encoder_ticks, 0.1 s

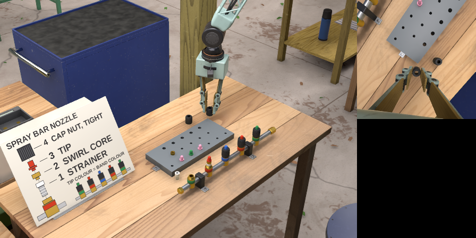R joints 10 54 100 0 26 -85, 822 -135 69, 1 0 -100, 97 -26 1, 29. Torso joints 249. Base. Camera 890 1667 1248, 3 -82 -57, -100 -4 0
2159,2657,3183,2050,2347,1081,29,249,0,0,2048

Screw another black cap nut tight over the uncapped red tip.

2133,2628,3185,2048,2379,979,20,249,0,0,2048
